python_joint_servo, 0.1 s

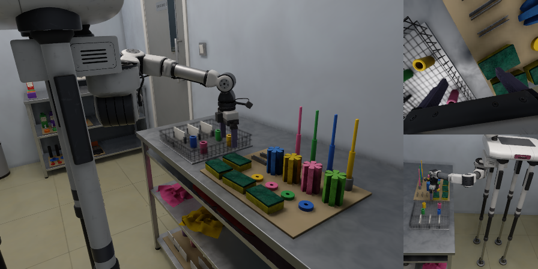R joints -69 104 98 118 81 75 -31, 664 80 87, 2 -2 -100, -27 -96 1, 110. Torso joints 628. Base. Camera 66 -739 471, 47 81 -33, 85 -52 -5
arm.servo_j([-1.213, 1.819, 1.717, 2.067, 1.415, 1.303, -0.545])
arm.gripper.move(0.110)
torso.move(0.628)
base.move(0.000, 0.000, 0.000)

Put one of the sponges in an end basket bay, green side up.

arm.servo_j([-1.136, 1.846, 1.726, 2.124, 1.418, 1.288, -0.854])
